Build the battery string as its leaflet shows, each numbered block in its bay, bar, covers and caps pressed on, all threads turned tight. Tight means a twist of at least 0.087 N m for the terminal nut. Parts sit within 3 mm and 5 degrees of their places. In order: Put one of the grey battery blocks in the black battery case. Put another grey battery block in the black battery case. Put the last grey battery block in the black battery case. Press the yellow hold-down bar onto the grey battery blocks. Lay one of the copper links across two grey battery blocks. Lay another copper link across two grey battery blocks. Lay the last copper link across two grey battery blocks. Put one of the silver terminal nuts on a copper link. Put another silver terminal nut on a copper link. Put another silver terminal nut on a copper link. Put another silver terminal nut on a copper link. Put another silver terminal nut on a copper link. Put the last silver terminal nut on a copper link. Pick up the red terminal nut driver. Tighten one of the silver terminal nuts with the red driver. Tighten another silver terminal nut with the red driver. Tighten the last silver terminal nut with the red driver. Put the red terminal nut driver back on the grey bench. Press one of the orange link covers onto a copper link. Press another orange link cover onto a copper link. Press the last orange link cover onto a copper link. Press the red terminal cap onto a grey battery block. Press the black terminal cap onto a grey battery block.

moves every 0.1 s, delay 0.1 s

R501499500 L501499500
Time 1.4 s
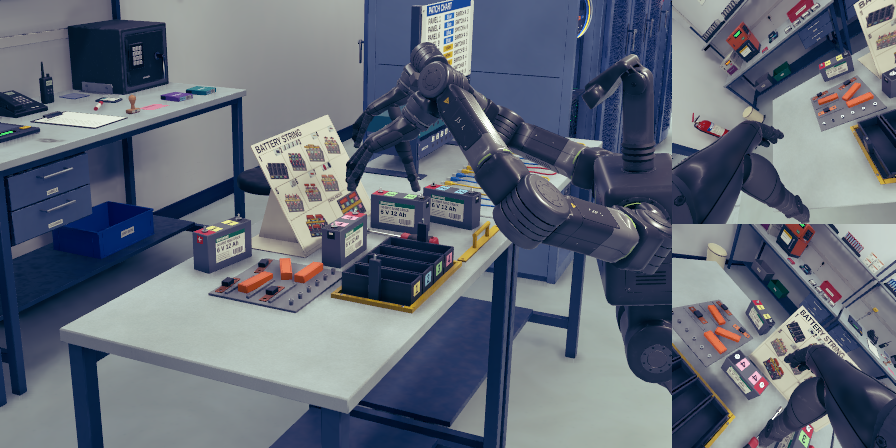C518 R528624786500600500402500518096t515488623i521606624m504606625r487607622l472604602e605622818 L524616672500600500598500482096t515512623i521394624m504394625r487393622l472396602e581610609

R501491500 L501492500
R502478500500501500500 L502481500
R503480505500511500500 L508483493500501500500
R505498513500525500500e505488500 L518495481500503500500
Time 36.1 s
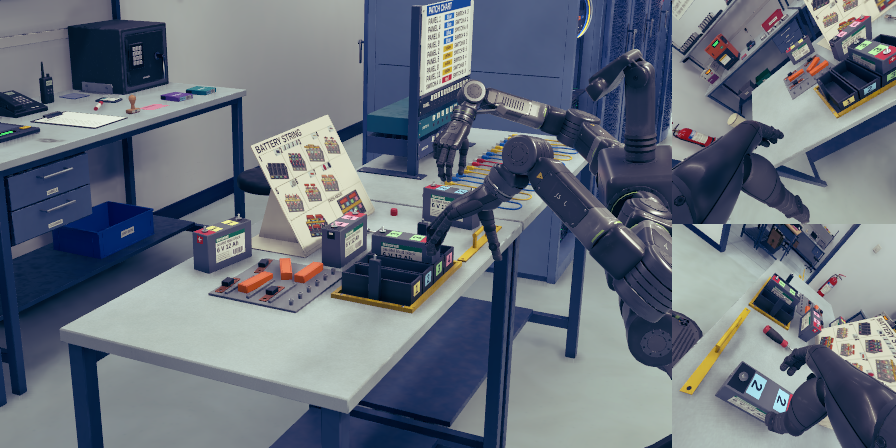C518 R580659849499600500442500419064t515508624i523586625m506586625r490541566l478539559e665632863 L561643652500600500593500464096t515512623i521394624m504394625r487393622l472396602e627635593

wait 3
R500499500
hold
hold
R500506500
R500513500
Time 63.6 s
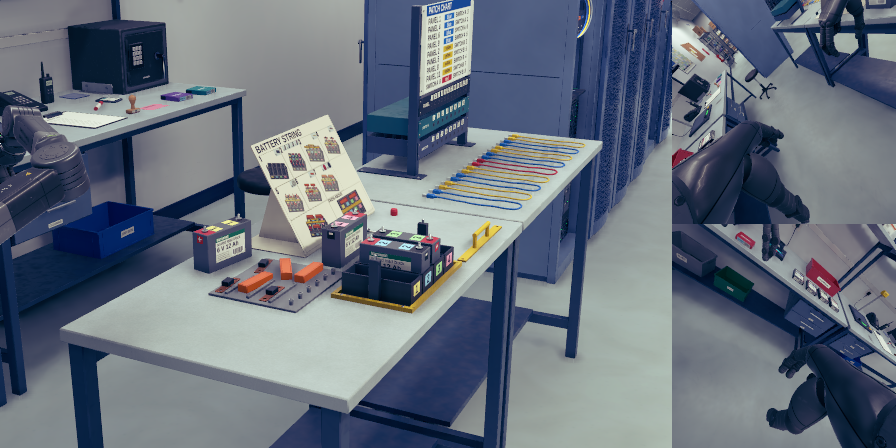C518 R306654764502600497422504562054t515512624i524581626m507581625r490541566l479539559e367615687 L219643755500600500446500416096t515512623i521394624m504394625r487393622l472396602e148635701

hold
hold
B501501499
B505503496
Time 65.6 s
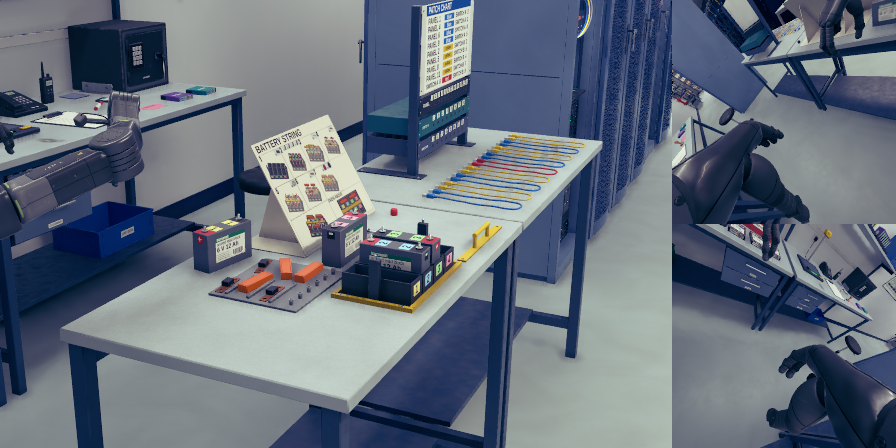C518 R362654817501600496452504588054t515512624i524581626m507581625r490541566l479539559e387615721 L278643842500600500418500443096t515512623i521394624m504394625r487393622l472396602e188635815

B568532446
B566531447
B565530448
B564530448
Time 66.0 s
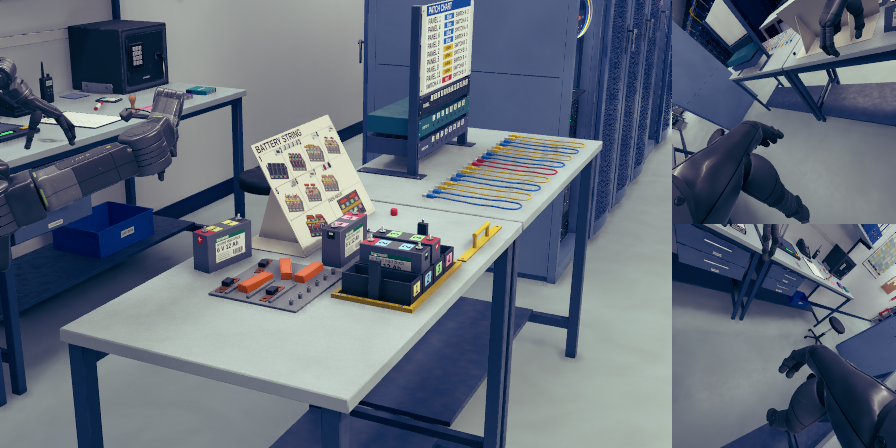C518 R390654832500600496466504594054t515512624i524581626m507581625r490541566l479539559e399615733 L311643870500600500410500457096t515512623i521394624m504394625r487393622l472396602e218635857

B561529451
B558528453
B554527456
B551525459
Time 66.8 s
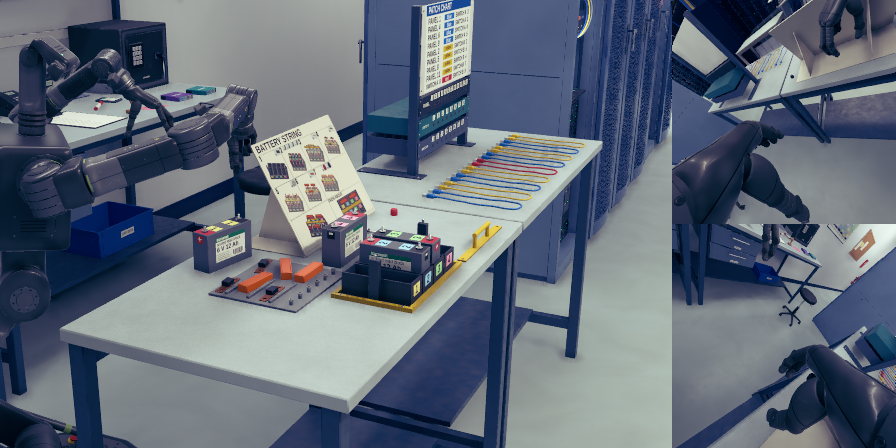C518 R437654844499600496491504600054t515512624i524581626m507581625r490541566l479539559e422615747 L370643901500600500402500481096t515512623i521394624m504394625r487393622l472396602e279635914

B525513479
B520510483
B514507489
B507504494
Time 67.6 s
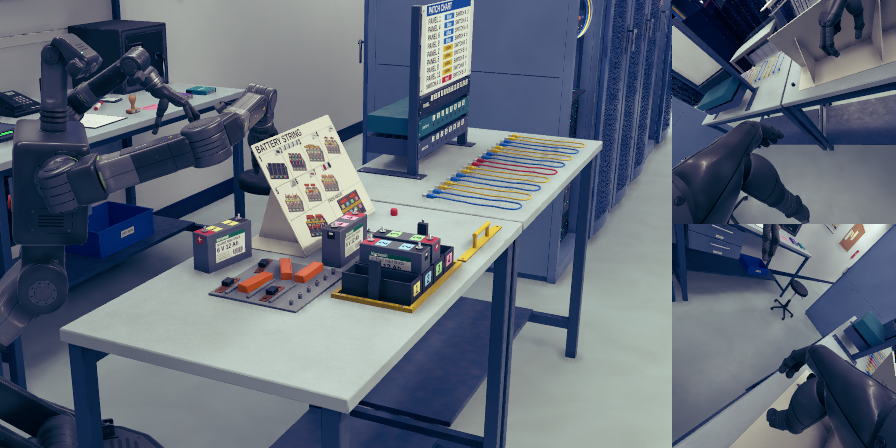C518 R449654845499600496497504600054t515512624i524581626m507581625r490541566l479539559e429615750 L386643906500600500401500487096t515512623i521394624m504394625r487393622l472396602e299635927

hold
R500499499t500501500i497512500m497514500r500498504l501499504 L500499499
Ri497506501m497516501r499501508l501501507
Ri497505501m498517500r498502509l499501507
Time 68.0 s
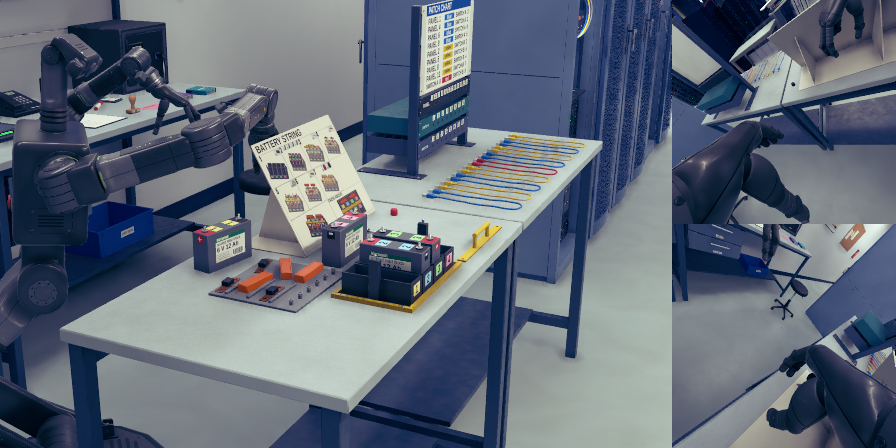C518 R449654846499600496497504600060t515512624i522587626m505588626r490539568l479539561e429615750 L386643907500600500401500487096t515512623i521394624m504394625r487393622l472396602e299635927

Ri499503500m499517498r498502509l498501508
Ri500505500m500516498r499503509l498502507
Ri500505500m500512498r500504509l499503507
Ri500504500m500507499r500505509l499504507
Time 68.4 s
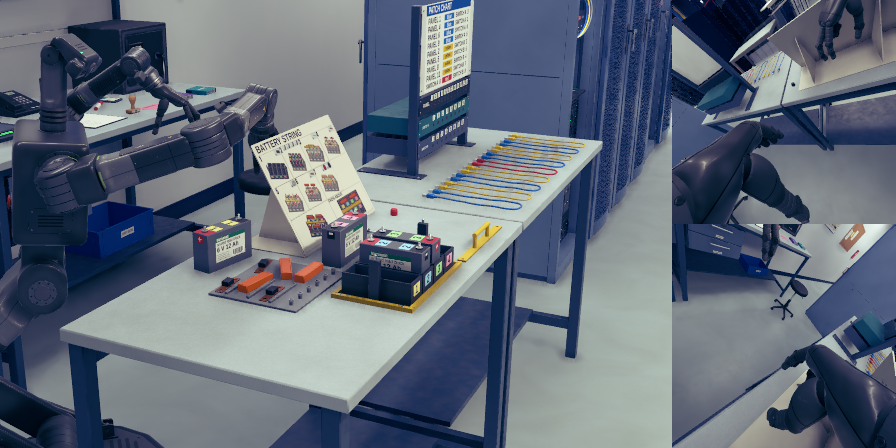C518 R449654846499600496497504600073t515513624i521592626m504610625r488542580l477541571e429615750 L386643906500600500401500487096t515512623i521394624m504394625r487393622l472396602e299635927

Ri500504500r500506509l500505507
Ri500504500m500502500r500507508l500505507
Ri500504499r500507508l500506507
Ri500505499r500508508l500504506
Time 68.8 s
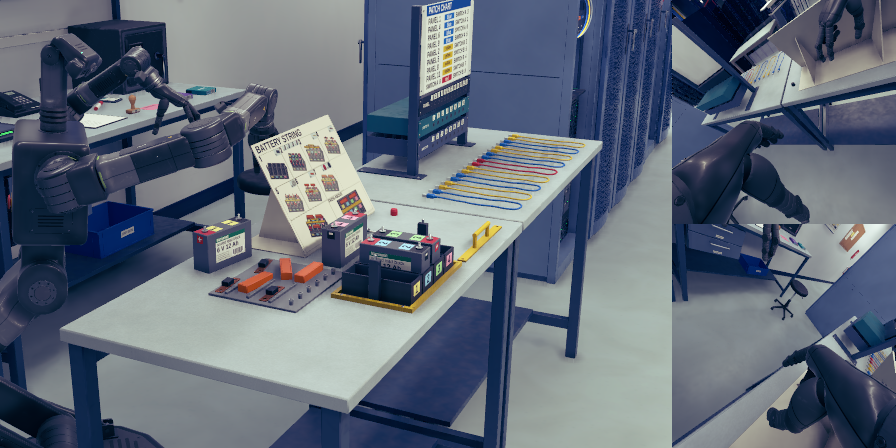C518 R449654846499600496497504600078t515513624i521598626m504615624r488550592l477547580e429615750 L386643906500600500401500487096t515512623i521394624m504394625r487393622l472396602e299635927

Rr500509507l500503505
R500497499r500510507l500502504
R500486499r500510506l500502504
R501473497500502500500r500511506l500502504
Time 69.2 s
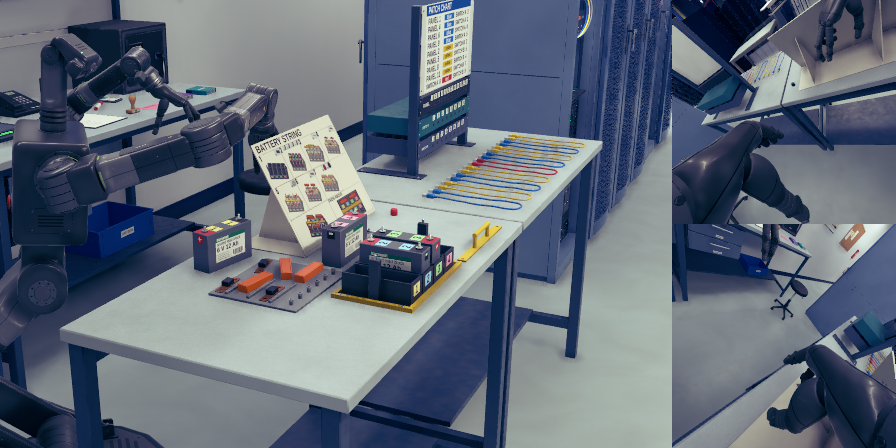C518 R450653846499600496497504600081t515513624i521602625m504615624r488562601l477551587e429615750 L386643906500600500401500487096t515512623i521394624m504394625r487393622l472396602e299635927

R509461489501508501500r500512505l500501504
R520455479501514503500r500510504l500501503
R528453472501519503500r500507504l501502503e492476490
R531453470501522504500r500505503l501502503e490475491
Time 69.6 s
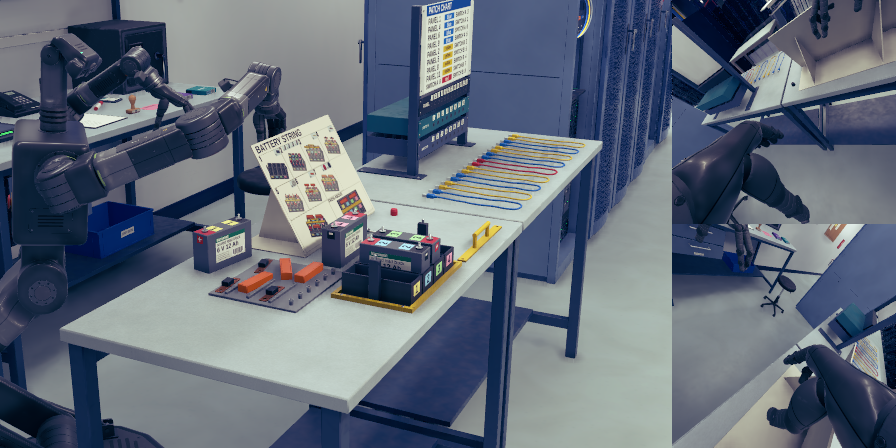C518 R455637840496600497511503599081t515513624i521602625m504615624r488575608l477552592e427609749 L386643907500600500401500487096t515512623i521394624m504394625r487393622l472396602e299635927

R533451468501524504500r500504503l500502503e489477494
R533456468502524504500r500504503l500502503e490481496
R537469464502527503500r500504503l500502503
R541488460503529503500r500504503l500502503
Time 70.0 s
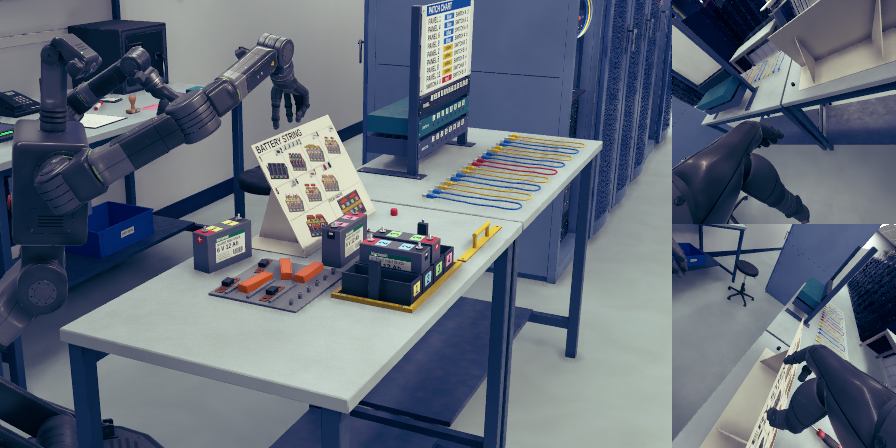C518 R469618827490599503545502589081t515513624i521602625m504615624r488581612l477555596e423600746 L386643907500600500401500487096t515512623i521394624m504394625r487393622l472396602e299635927

R543504457504530503500r500504503l500503503
R542516458504530503500r499504503l500503503
R538528462504528503500r499504502l500503503e503508474
R536537465504526502500r500505502l500503503e503511474
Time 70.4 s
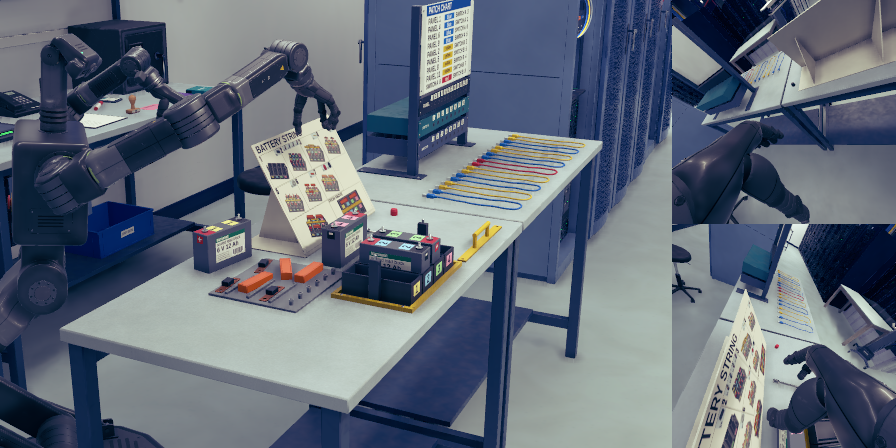C518 R487622811488598513579502562081t515513624i521602625m504615624r488586616l477559600e424600737 L386643906500600500401500487096t515512623i521394624m504394625r487393622l472396602e299635927

R534541465504525501500r500505502l500503503e504514475
R534543465504525501500r500504502l500503503e504516479
R533543465504525501500r500504502l500504502e503515483
R533542466504525500500r500505501l499504502e504515488
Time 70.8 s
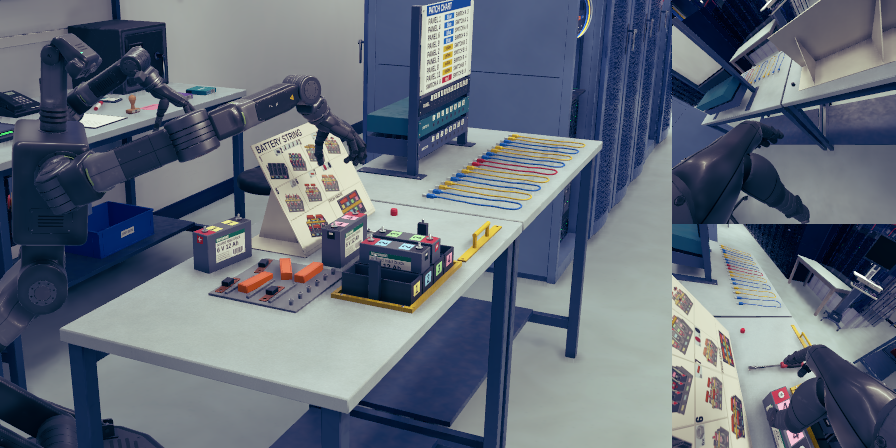C518 R502639797492597522596501529081t515513624i521602625m504615624r488592619l477563604e425606727 L386643907500600500401500487096t515512623i521394624m504394625r487393622l472396602e299635927

R532541467504524500500r500505501l499504502e504515492
R531538468504523499500r500505501l499503502
R524530475503518499500r500505501l500503502
R516520483502513499500r500505501l500504502
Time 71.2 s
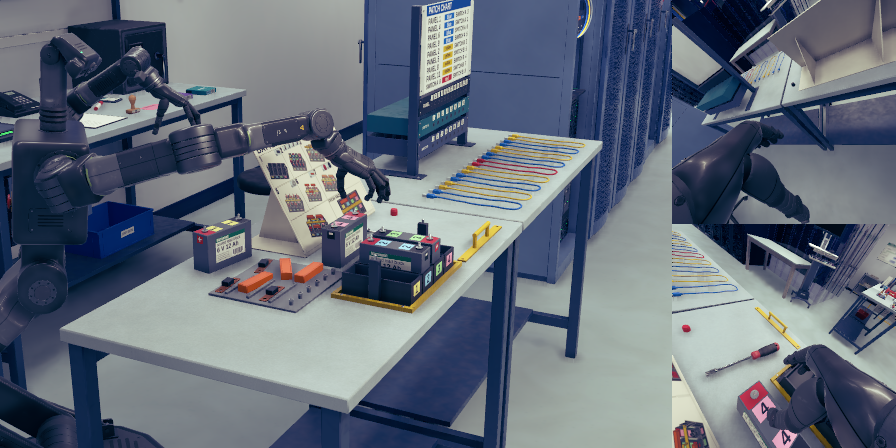C518 R516657784501596529600501496081t515513624i521602625m504615624r488599620l476568607e427612723 L386643906500600500401500487096t515512623i521394624m504394625r487393622l472396602e299635927

R508509491r500505500l500504501
Rr500505500l499505501
R499499499r500505500l499505501
Rr499505500
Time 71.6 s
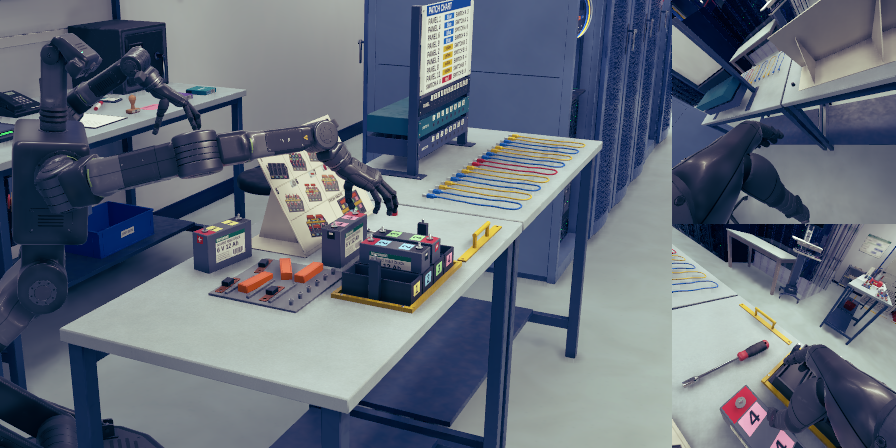C518 R519661781504595530599500488081t515513624i521602625m504615624r488606621l475574609e428615723 L386643906500600500401500487096t515512623i521394624m504394625r487393622l472396602e299635927

Rr499505500l500504501
Rl500504501
Rr500501500l499504500
Rl499505500
Rl499505500
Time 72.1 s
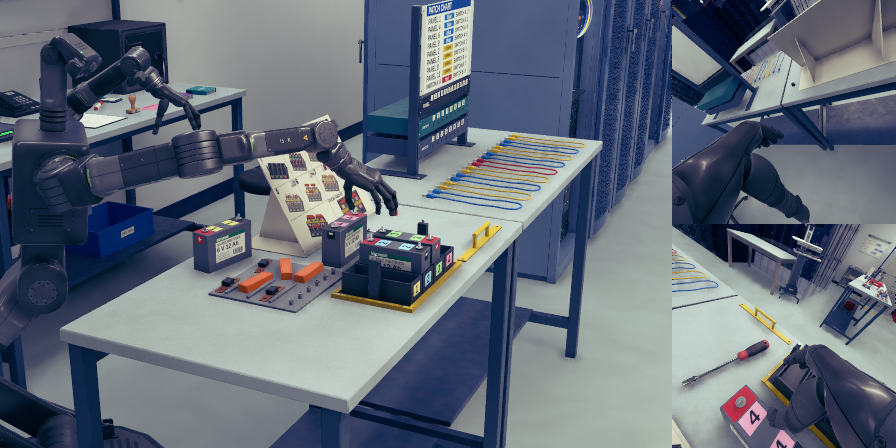C518 R519661781504595530599500488081t515513624i521602625m504615624r487611621l474580610e428615723 L386643906500600500401500487096t515512623i521394624m504394625r487393622l472396602e299635927

hold
Rl499504500
R496498500
R489498501501500500500
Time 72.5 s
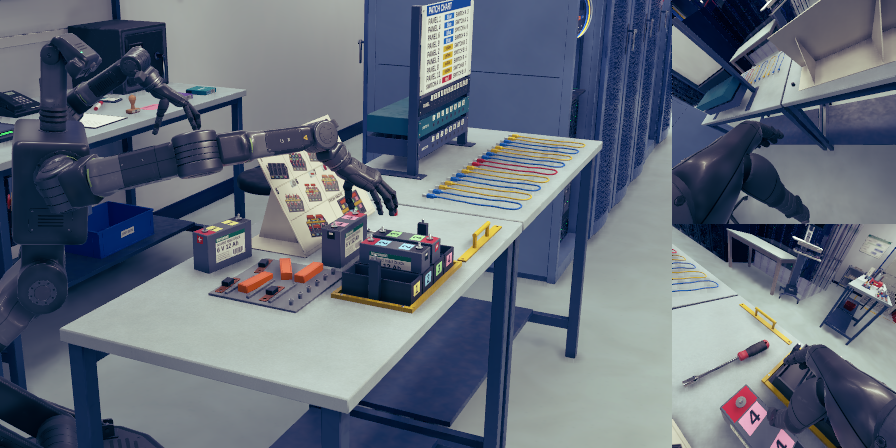C518 R519661781504595530599500488081t515513624i521602625m504615624r487611621l473587610e428615723 L386643906500600500401500487096t515512623i521394624m504394625r487393622l472396602e299635927

R481499502l500501499
R474499503501499500500l500502499e492490483
R473499504l500501500e491488485
R478498503500499500500
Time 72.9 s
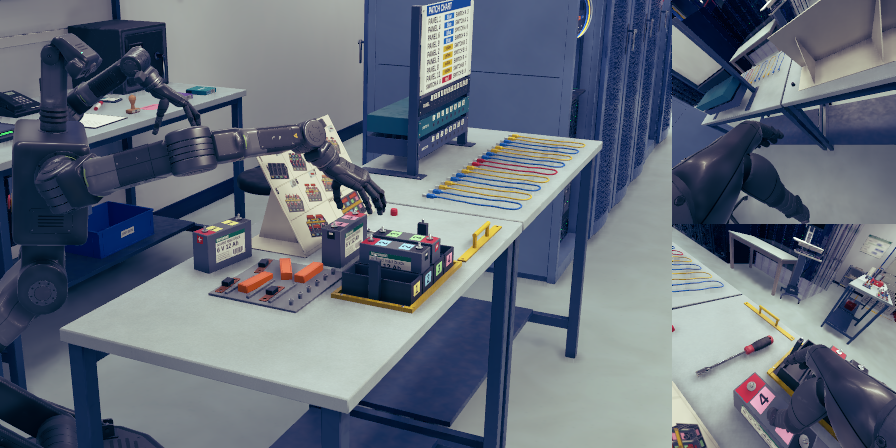C518 R511661782504595531599500488081t515513624i521602625m504615624r487611621l473589609e425612718 L386643906500600500401500487096t515512623i521394624m504394625r487393622l472396602e299635927

R486498502500499500500
R493500500
Rl500501499
R500499499
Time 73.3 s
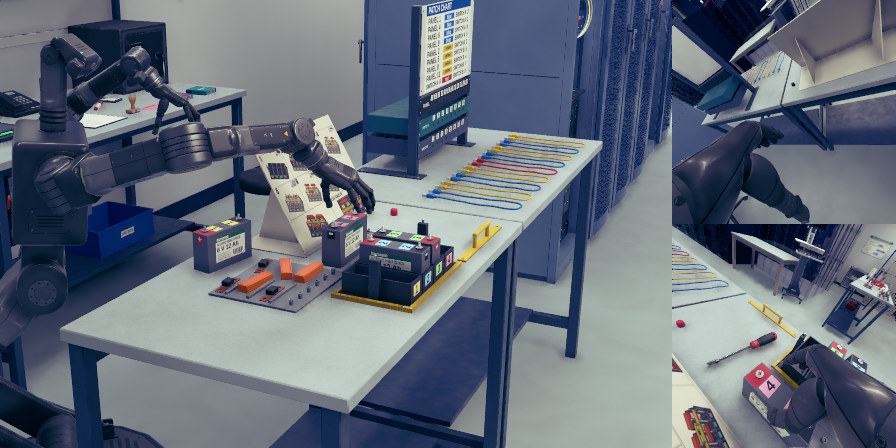C518 R506660784504595531599500489081t515513624i521602625m504615624r487611621l473588609e423610715 L386643906500600500401500487096t515512623i521394624m504394625r487393622l472396602e299635927

Rl500499500
Rl500499500
hold
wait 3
R499506499
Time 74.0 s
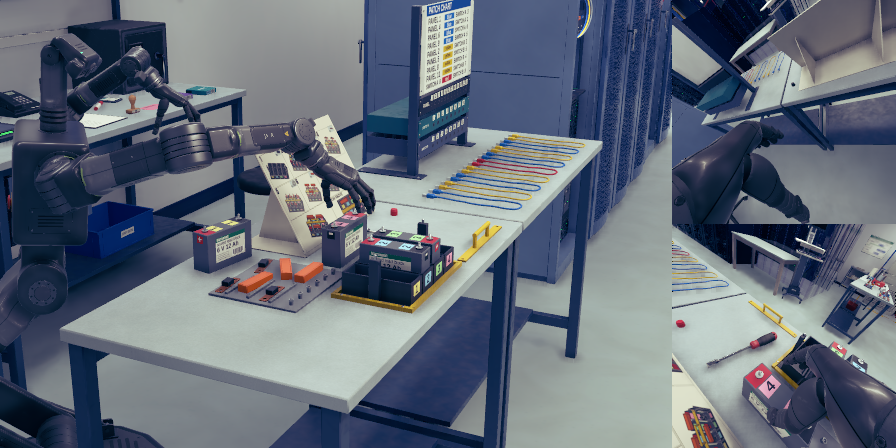C518 R506660784503595531599500489081t515513624i521602625m504615624r487611621l473588609e423610715 L386643906500600500401500487096t515512623i521394624m504394625r487393622l472396602e299635927

R499513499500499500500
R500517499
R500516499
R499515499
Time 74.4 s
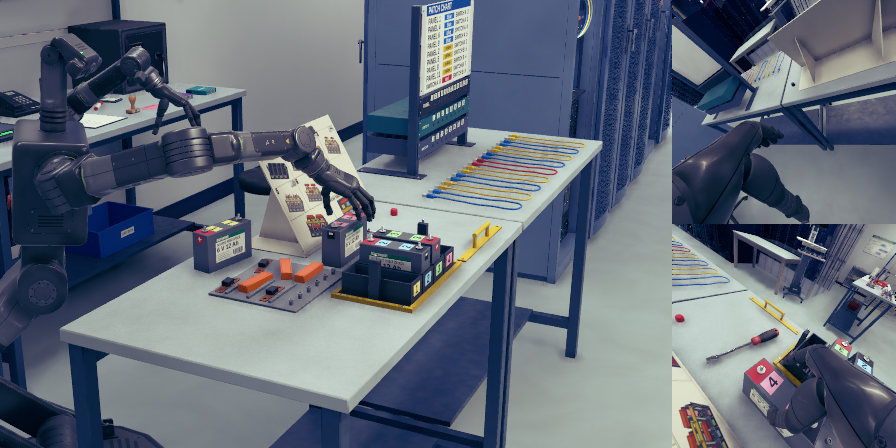C518 R506666784503595531600500490081t515513624i521602625m504615624r487611621l473588609e424612715 L386643906500600500401500487096t515512623i521394624m504394625r487393622l472396602e299635927

R499513499500500500500
R499511499
R499510499
R499506499
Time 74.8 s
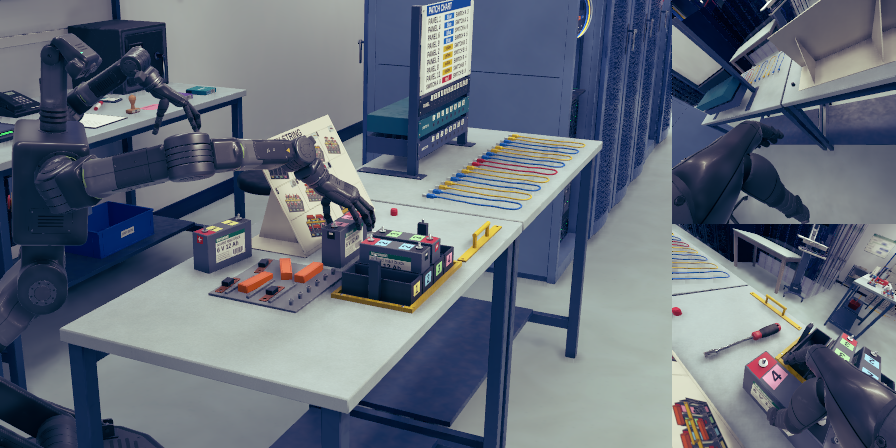C518 R506672784503595531600500490081t515513624i521602625m504615624r487611621l473588609e425614714 L386643906500600500401500487096t515512623i521394624m504394625r487393622l472396602e299635927

hold
R499499499
hold
Rt500517500i501504498l499496500
Rt500523499i501497501l498485502
Rt501527496i501483503l498485502
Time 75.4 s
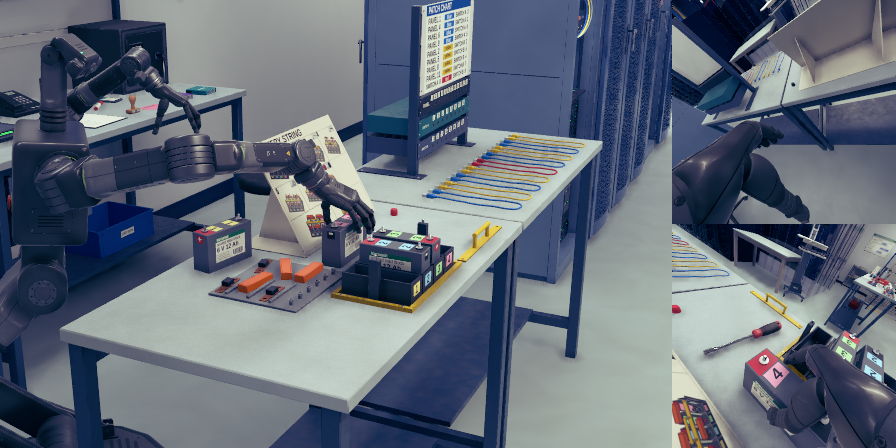C518 R506673784503595531600500490078t515516625i521603625m504615624r487611621l472586609e425615714 L386643906500600500401500487096t515512623i521394624m504394625r487393622l472396602e299635927

Rt503531491i501483503l499485501
Rt502531489i501483502l501485499
Rt501530489i501483501l501485499
Rt499530489i502483501
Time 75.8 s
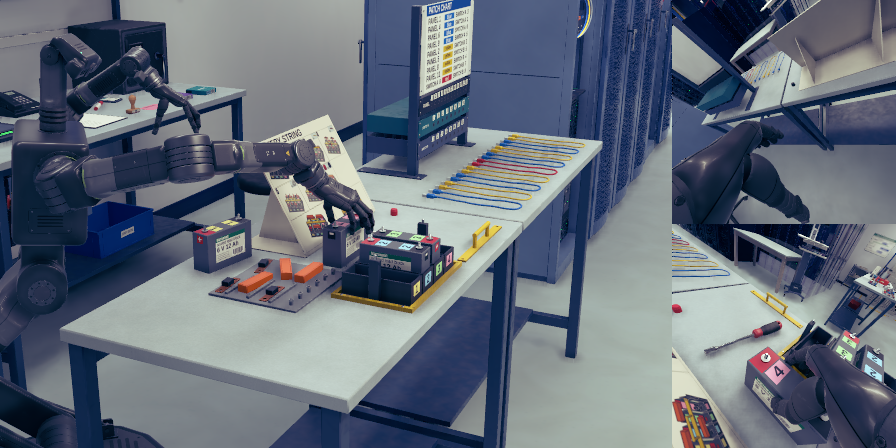C518 R505673784503595531600500490062t515528625i522595627m504615624r487611621l470572611e425615714 L386643906500600500401500487096t515512623i521394624m504394625r487393622l472396602e299635927

Rt497531488l501485498
Rt496532488i502485501
Rt495533487i502486501
hold
hold
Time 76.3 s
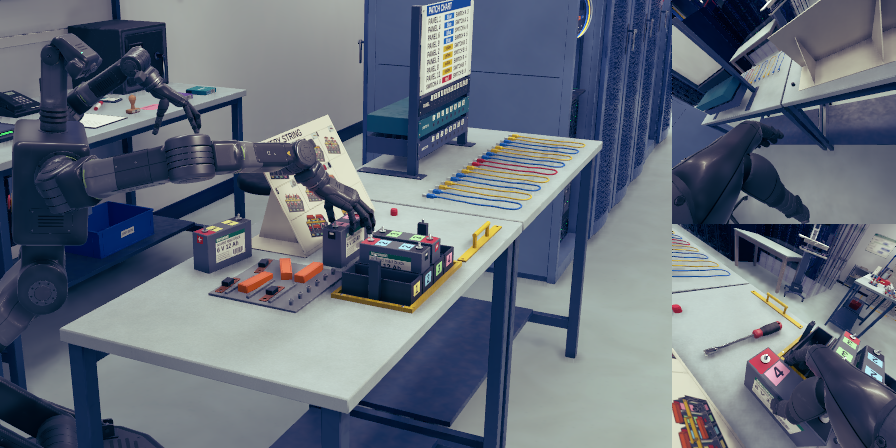C518 R506673784502595531600500491063t514527625i523593627m504615624r487611621l468569611e425615714 L386643907500600500401500487096t515512623i521394624m504394625r487393622l472396602e299635927

R499494498
R499490498
R500485498e498492501
R500480499
R499473500
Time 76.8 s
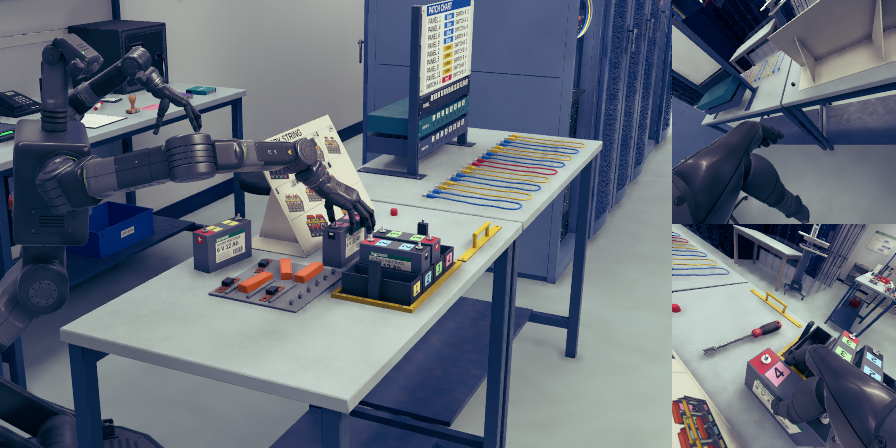C518 R506672783502595530599502490063t513526625i522593627m504615624r487611621l466569611e425615714 L387643906500600500401500487096t515512623i521394624m504394625r487393622l472396602e299635927

R498470500
R498466499
R498470499499500499500
R498480499
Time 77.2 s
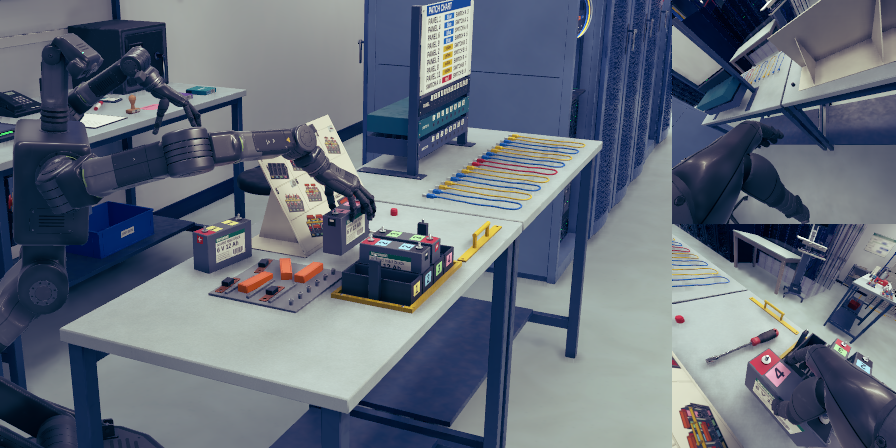C518 R506663783502595531599501490063t513526625i522593627m504615624r487611621l466569611e424612714 L386643906500600500401500487096t515512623i521394624m504394625r487393622l472396602e299635927

R499490499
hold
hold
hold
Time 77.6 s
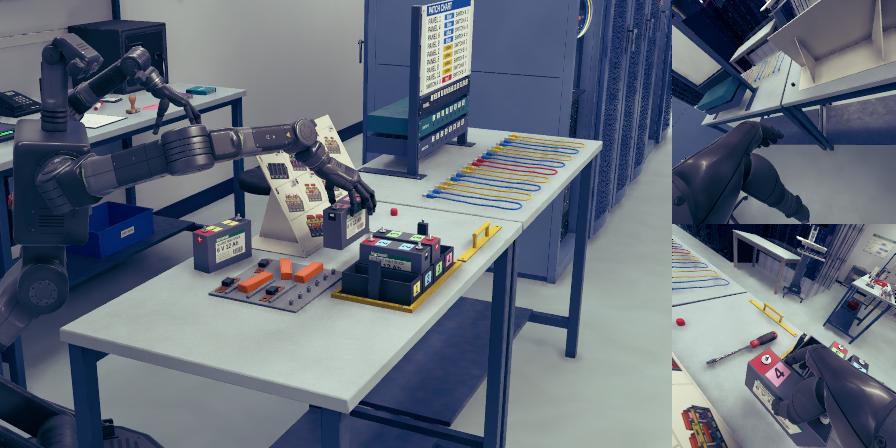C518 R506661783502595531599501490063t513526625i522593627m504615624r487611621l466569611e424611714 L387643906500600500401500487096t515512623i521394624m504394625r487393622l472396602e299635927

hold
R497492499
R497491500
hold
hold
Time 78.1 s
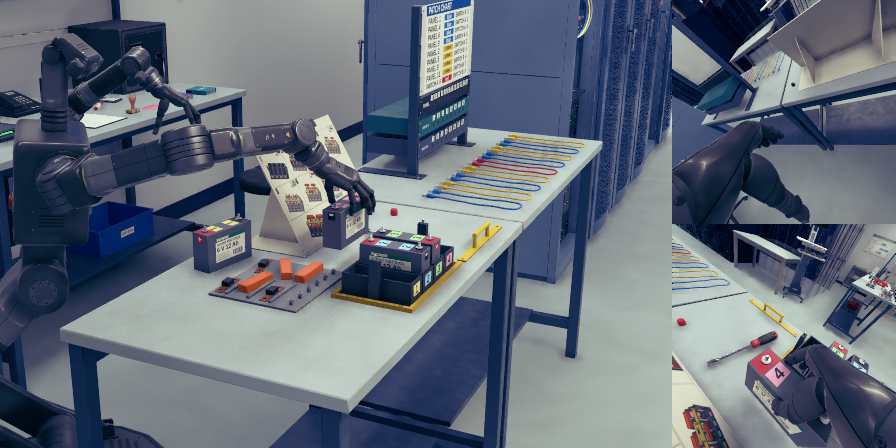C518 R506661783502595531600501490063t513526625i522593627m504615624r487611621l466569611e423610714 L386643906500600500401500487096t515512623i521394624m504394625r487393622l472396602e299635927

R498493499499500499500
hold
R498489499
R498480499
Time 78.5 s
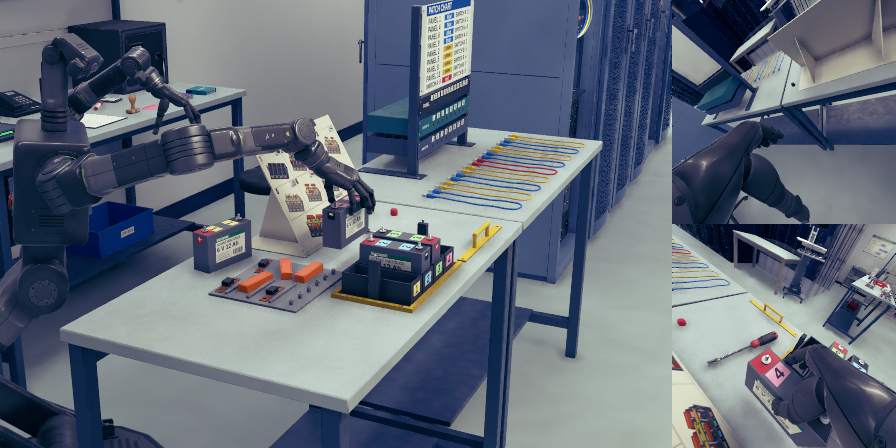C518 R506661784503595530600500490063t513526625i522593627m504615624r487611621l466569611e423610714 L386643906500600500401500487096t515512623i521394624m504394625r487393622l472396602e299635927

R495471496
R489468491e492488493
R481472485e488488484
R474480479e485491475
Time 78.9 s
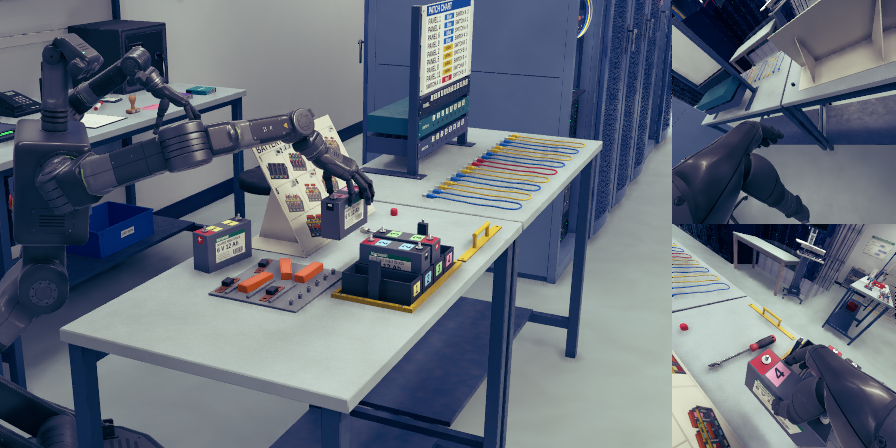C518 R504654782503595531600500490063t513526625i522593627m504615624r487611621l466569611e422608713 L386643906500600500401500487096t515512623i521394624m504394625r487393622l472396602e299635927

R471486475e483495470
R470490475e482498470
R471490476e481500471
R471489477e480500472
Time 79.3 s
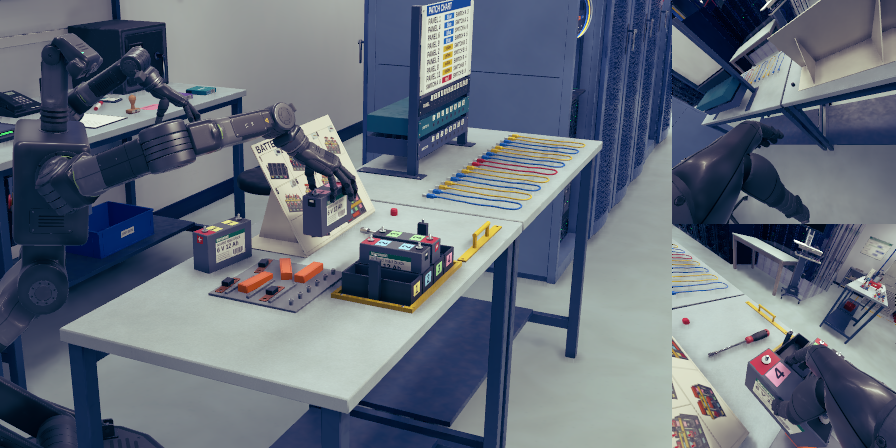C518 R493650773503595531599500490063t513526625i522593627m504615624r487611621l466569611e415606700 L386643906500600500401500487096t515512623i521394624m504394625r487393622l472396602e299635927

R470489476e480503472
R469489476e479506472
R469489476e479507474
R470490476e479510475
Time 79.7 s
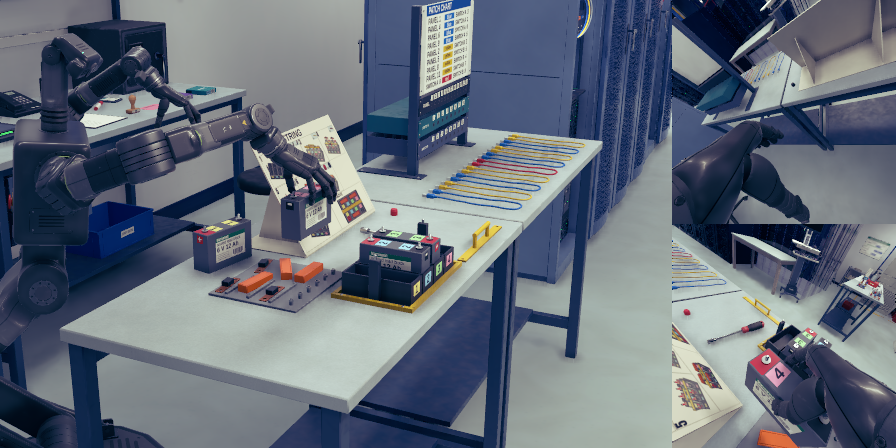C518 R481648763503595531599500490063t512526625i522593627m504615624r487611621l466569611e406608688 L386643906500600500401500487096t515512623i521394624m504394625r487393622l472396602e299635927

R471489476e478510476
R471490476e478513477
R470490477
R470490477
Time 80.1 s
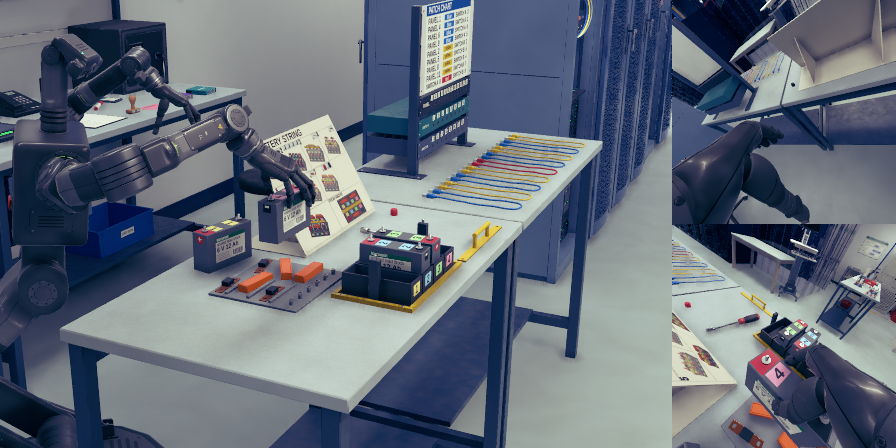C518 R469647753503595531599500490063t512526625i522593627m504615624r487611621l466569611e397614677 L386643906500600500401500487096t515512623i521394624m504394625r487393622l472396602e299635927

R470489477
R470489476
R470490476
R470490477
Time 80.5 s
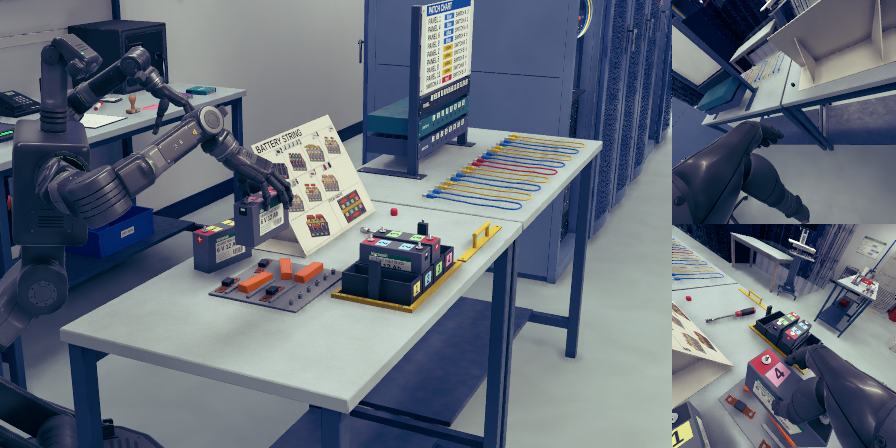C518 R457645744503595531599500490063t512526625i522593627m504615624r487611621l466569611e387624669 L386643906500600500401500487096t515512623i521394624m504394625r487393622l472396602e299635927

R470491477
R472491478
R475491481499499499500
R480491486
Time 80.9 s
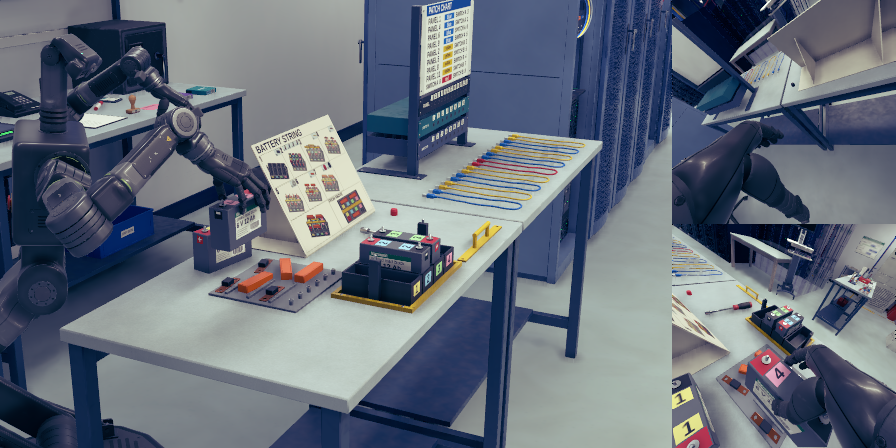C518 R445644734503595531599500490063t512526625i522593627m504615624r487611621l466569611e379635664 L386643906500600500401500487096t515512623i521394624m504394625r487393622l472396602e299635927

R487492491
R494493496498500500500
hold
hold
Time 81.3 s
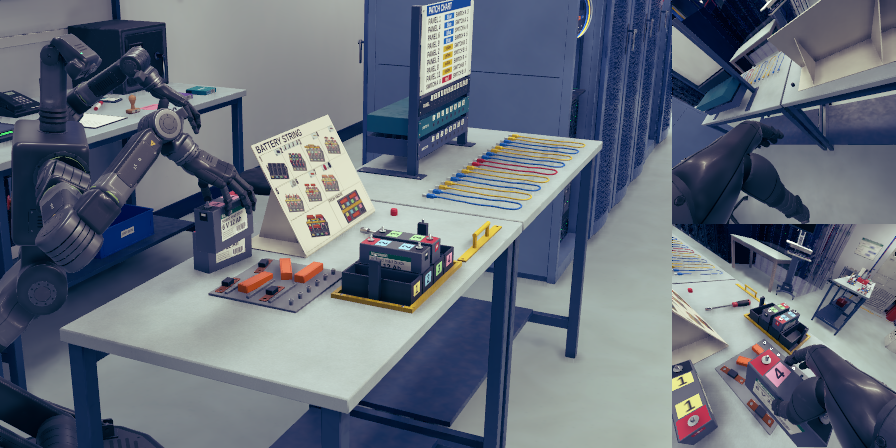C518 R439644729504595531600499490063t512526625i522593627m504615624r487611621l466569611e375641662 L386643906500600500401500487096t515512623i521394624m504394625r487393622l472396602e299635927

hold
hold
R500494501
R500494502
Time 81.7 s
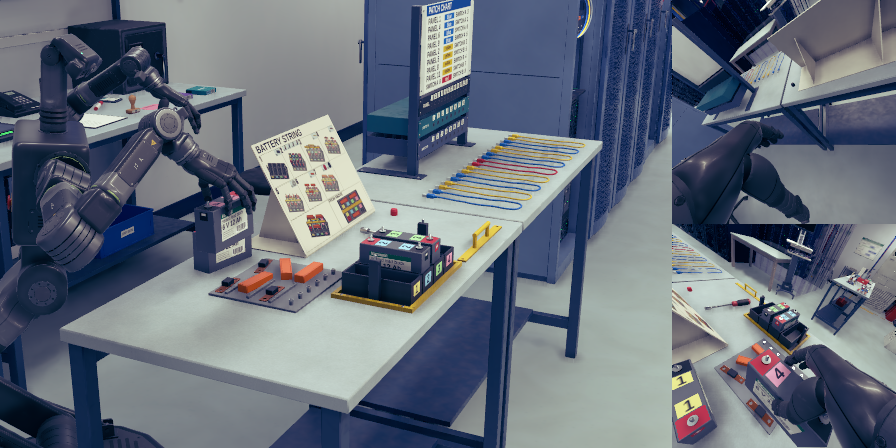C518 R439644729504595530600499490063t512526625i522593627m504615624r487611621l466569611e375641662 L386643906500600500401500487096t515512623i521394624m504394625r487393622l472396602e299635927

hold
hold
hold
B499499500
B496497501
